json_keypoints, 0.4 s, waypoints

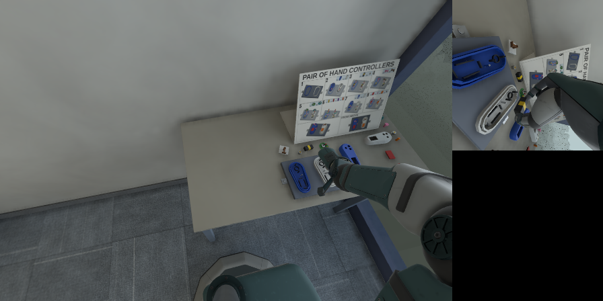R 412 470 89, 57 -1 -82, -6 100 -5, 20, tips 15 22 124, 15 72 125, 6 44 67. Base. Head 77 60. Camera -46 238 764, 11 48 -87, 98 -22 0
{"arm": {"points": [344.1, 471.0, 187.8, 413.3, 450.0, 90.0, 411.1, 490.0, 88.1], "thumb": [15.2, 22.5, 124.1], "index": [15.2, 71.6, 125.2], "middle": [6.3, 43.6, 67.0]}, "base": [0.0, 0.0, 0.000], "head": [1.349, 1.051]}

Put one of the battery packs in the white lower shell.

{"arm": {"points": [349.7, 455.5, 189.7, 416.3, 438.8, 90.5, 415.7, 464.1, 89.0], "thumb": [15.0, 27.6, 123.4], "index": [15.1, 66.6, 124.7], "middle": [6.3, 43.6, 66.9]}}
